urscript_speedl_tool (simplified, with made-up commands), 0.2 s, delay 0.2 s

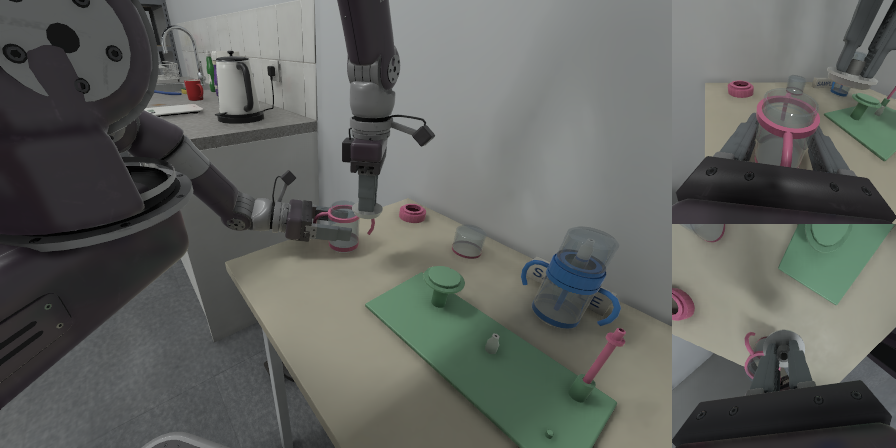R 60 256 517, 2 100 0, -24 1 -97, 17. L 19 345 583, 98 18 7, 7 0 -100, 66. Base. Camera 399, 0 51 86, 100 0 0

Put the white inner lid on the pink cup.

right: speedl(in_tool([-0.083, -0.080, 0.045, -0.01, -0.03, -0.07]), a=5)
right: rq_move(225)
left: speedl(in_tool([-0.001, -0.002, 0.000, 0.00, 0.00, 0.00]), a=5)
left: rq_move(92)
set_base([0.000, 0.000, 0.00])
